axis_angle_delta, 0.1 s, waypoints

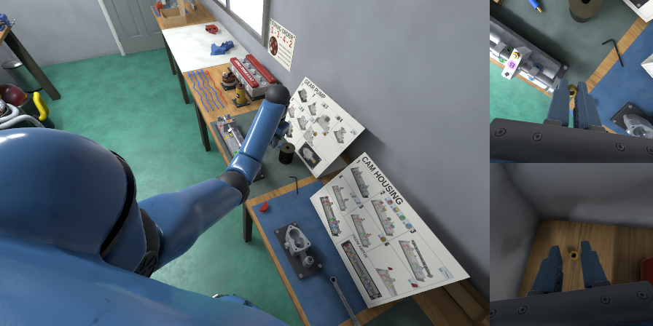R 392 -727 49, -22 -67 -71, -95 31 0, 28. L 665 252 226, 8 1 -100, -19 -98 -2, 12. Base. Camera 95 39 846, 54 32 -78, 51 -86 0

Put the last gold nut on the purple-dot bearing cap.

right position: -0.2 -0.5 -1.5; rotation: 0.00 0.01 1.00 2.5; gripper: 2.1
left position: 0.0 0.0 -0.1; gripper: 0.0
base: 0.0 0.0 0.0
